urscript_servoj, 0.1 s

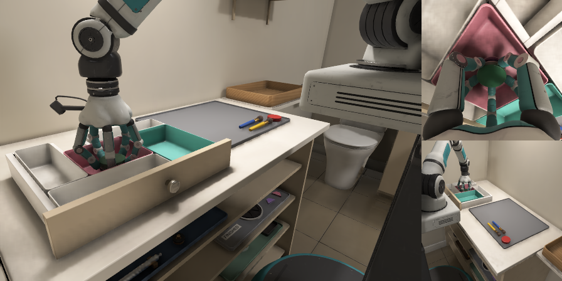R joints -49 52 83 0 45 150, 470 466 842, 0 0 -100, -19 -98 0, 51, tips 0 -34 146, 32 -11 146, 20 27 146, -20 27 146, -32 -11 146. Torso joints 694. Base. Camera -16 703 1103, 59 -71 -38, -76 -65 4
servoj([-0.8482, 0.8990, 1.4455, 0.0008, 0.7912, 2.6097])
rq_move(173)
set_thumb([0.000, -0.034, 0.146])
set_index([0.032, -0.011, 0.146])
set_middle([0.020, 0.027, 0.146])
set_ring([-0.020, 0.027, 0.146])
set_little([-0.032, -0.011, 0.146])
set_torso([0.694])
set_base([0.000, 0.000, 0.0000])

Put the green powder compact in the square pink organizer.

servoj([-0.8482, 0.8996, 1.4456, 0.0008, 0.7892, 2.6096])
rq_move(196)
set_thumb([0.000, -0.029, 0.144])
set_index([0.023, -0.009, 0.143])
set_middle([0.016, 0.021, 0.144])
set_ring([-0.016, 0.021, 0.143])
set_little([-0.024, -0.009, 0.143])
set_base([0.000, 0.000, -0.0001])
